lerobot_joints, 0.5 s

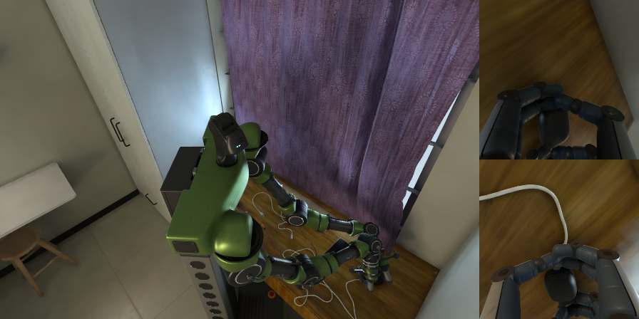R joints -30 33 55 -34 -101 -71, 588 11 6, -1 6 -100, -15 99 6, 0, tips 0 -6 128, 12 1 127, -12 10 132. L joints -6 26 57 68 -66 77, 687 16 17, 31 -39 -87, 6 -90 43, 0, tips 0 2 125, 12 -3 129, -12 -4 131. Torso joints 598. Base. Camera 192 -611 1279, -15 76 -64, 99 11 -9
{"right_j1.pos": -30.1, "right_j2.pos": 32.8, "right_j3.pos": 55.0, "right_j4.pos": -34.4, "right_j5.pos": -101.0, "right_j6.pos": -71.2, "right_grip.pos": 0, "right_thumb_x.pos": 0.0, "right_thumb_y.pos": -6.4, "right_thumb_z.pos": 127.6, "right_index_x.pos": 11.5, "right_index_y.pos": 0.7, "right_index_z.pos": 127.4, "right_middle_x.pos": -11.5, "right_middle_y.pos": 9.9, "right_middle_z.pos": 131.6, "left_j1.pos": -5.8, "left_j2.pos": 25.9, "left_j3.pos": 57.4, "left_j4.pos": 68.2, "left_j5.pos": -65.9, "left_j6.pos": 76.7, "left_grip.pos": 0, "left_thumb_x.pos": 0.0, "left_thumb_y.pos": 2.2, "left_thumb_z.pos": 124.6, "left_index_x.pos": 11.5, "left_index_y.pos": -3.1, "left_index_z.pos": 128.8, "left_middle_x.pos": -11.5, "left_middle_y.pos": -4.1, "left_middle_z.pos": 130.7, "t1.pos": 597.5, "forward.pos": 0.0, "left.pos": 0.0, "turn_left.pos": 0.0}

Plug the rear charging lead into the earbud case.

{"right_j1.pos": -29.9, "right_j2.pos": 33.8, "right_j3.pos": 53.7, "right_j4.pos": -34.4, "right_j5.pos": -100.3, "right_j6.pos": -70.9, "right_grip.pos": 0, "right_thumb_x.pos": 0.0, "right_thumb_y.pos": 6.3, "right_thumb_z.pos": 118.9, "right_index_x.pos": 11.5, "right_index_y.pos": -4.3, "right_index_z.pos": 123.3, "right_middle_x.pos": -11.5, "right_middle_y.pos": -6.3, "right_middle_z.pos": 122.2, "left_j1.pos": -5.9, "left_j2.pos": 25.1, "left_j3.pos": 58.1, "left_j4.pos": 68.2, "left_j5.pos": -66.1, "left_j6.pos": 77.2, "left_grip.pos": 0, "left_thumb_x.pos": 0.0, "left_thumb_y.pos": 4.9, "left_thumb_z.pos": 126.1, "left_index_x.pos": 11.5, "left_index_y.pos": -4.4, "left_index_z.pos": 129.9, "left_middle_x.pos": -11.5, "left_middle_y.pos": -2.6, "left_middle_z.pos": 129.5, "t1.pos": 597.5, "forward.pos": 0.1, "left.pos": -0.1, "turn_left.pos": 0.0}
